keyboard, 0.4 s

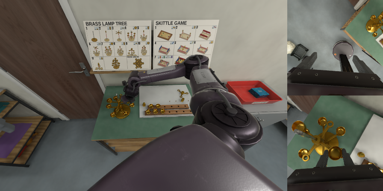R -118 589 439, -25 91 33, 79 0 61, 40. L -406 251 59, 0 100 0, 78 0 62, 110. Base. Head -39 50. Camera 753, 0 77 64, 100 0 0

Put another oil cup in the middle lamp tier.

R> f1 z12
